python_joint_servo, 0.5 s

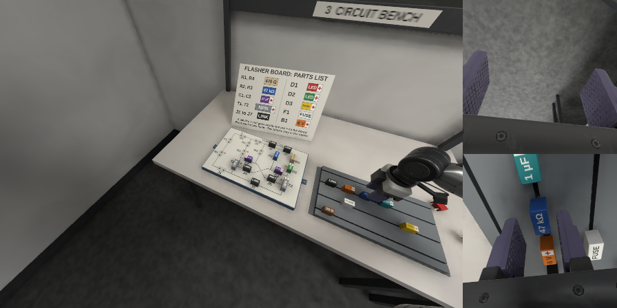R joints 86 116 -96 123 86 -81 -32, 223 -579 51, 0 0 -100, -62 79 0, 34. L joints 116 62 -100 86 101 -103 64, 526 452 264, 0 0 -100, 64 -77 0, 94. Torso joints 233. Base. Head -25 52. Camera 228 -32 555, 56 -26 -79, -42 -91 0
right.servo_j([1.507, 2.032, -1.680, 2.140, 1.503, -1.420, -0.555])
right.gripper.move(0.034)
left.servo_j([2.027, 1.083, -1.754, 1.494, 1.763, -1.805, 1.110])
left.gripper.move(0.094)
torso.move(0.233)
base.move(0.000, 0.000, 0.000)
head.move(-0.435, 0.906)

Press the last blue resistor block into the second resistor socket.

right.servo_j([1.476, 2.008, -1.760, 2.125, 1.456, -1.319, -0.538])
right.gripper.move(0.028)
